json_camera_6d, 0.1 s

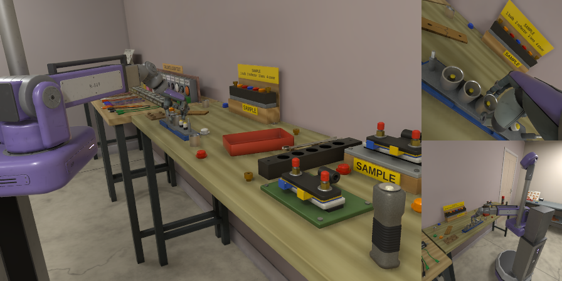R -138 -98 1492, 8 96 29, 91 -19 37, 37, tips 15 19 122, 24 70 124, 6 70 123, -8 29 64, -18 31 56. Base. Camera 387, -8 -95 -29
{"arm": {"position": [-0.138, -0.098, 1.492], "rotation": [-0.408, -0.230, 0.883, 0.909, -0.186, 0.372], "gripper": 0.037, "thumb": [0.015, 0.019, 0.122], "index": [0.024, 0.070, 0.124], "middle": [0.006, 0.070, 0.123], "ring": [-0.008, 0.029, 0.064], "little": [-0.018, 0.031, 0.056]}, "base": [0.000, 0.000, 0.000]}

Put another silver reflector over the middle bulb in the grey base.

{"arm": {"position": [-0.139, -0.104, 1.490], "rotation": [-0.409, -0.230, 0.883, 0.909, -0.187, 0.372], "gripper": 0.045, "thumb": [0.015, 0.015, 0.122], "index": [0.024, 0.076, 0.124], "middle": [0.006, 0.076, 0.123], "ring": [-0.008, 0.029, 0.069], "little": [-0.018, 0.031, 0.061]}, "base": [0.000, 0.000, 0.000]}
